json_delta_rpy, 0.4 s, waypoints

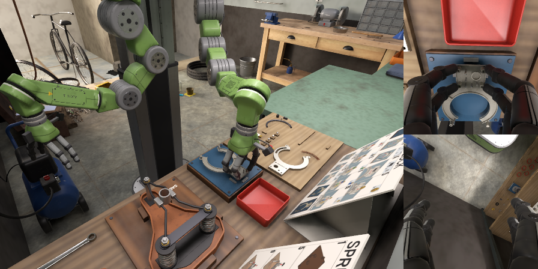R 69 -525 845, 0 0 -100, 87 50 0, 126, tips 18 -74 147, 18 74 147, -18 74 147, -18 -74 147. L 548 -114 862, -2 0 -100, -2 -100 0, 42, tips 19 29 146, 18 -29 146, -18 -29 146, -18 29 147. Base. Camera 838 -564 1365, -59 57 -58, 69 72 1

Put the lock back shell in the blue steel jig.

{"right": {"position": {"x": -0.2, "y": 0.0, "z": 0.0}}, "left": {"position": {"x": 0.1, "y": 0.0, "z": -10.1}, "rotation": {"roll": 0.0, "pitch": 0.1, "yaw": 0.0}, "grip": 0.21, "thumb": {"thumb_x": -0.2, "thumb_y": -8.1, "thumb_z": -2.0}, "index": {"index_x": 0.0, "index_y": 12.7, "index_z": -3.1}, "middle": {"middle_x": 0.0, "middle_y": 13.6, "middle_z": -3.6}, "ring": {"ring_x": 0.0, "ring_y": -13.8, "ring_z": -3.6}}, "base": {"forward": 0.0, "left": 0.2, "turn_left": 0.0}}
